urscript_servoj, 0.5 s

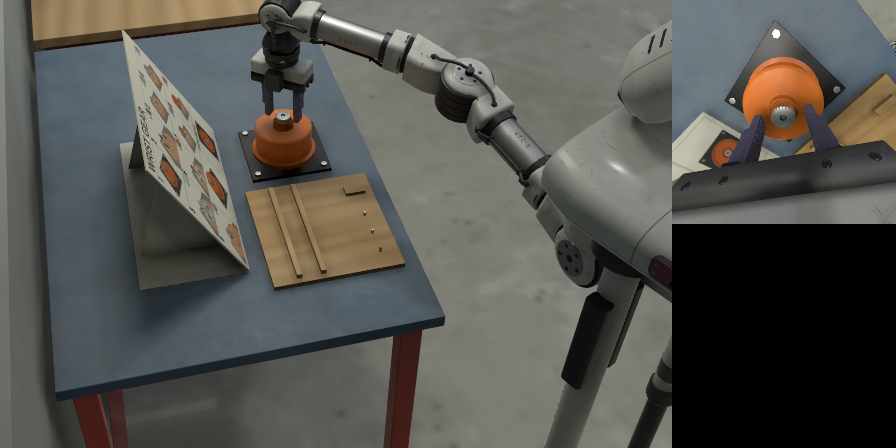R joints 11 105 -93 43 -78 99 94, 908 123 103, 0 0 -100, -88 -47 0, 50. Torso joints 552. Base. Camera -318 1001 1208, 56 -47 -68, -63 -78 2
servoj([0.2004, 1.8324, -1.6280, 0.7485, -1.3552, 1.7239, 1.6394])
rq_move(139)
set_torso([0.552])
set_base([0.000, 0.000, 0.0000])

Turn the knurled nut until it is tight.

servoj([0.1769, 1.9499, -1.5913, 0.6787, -1.3161, 1.8512, 1.6156])
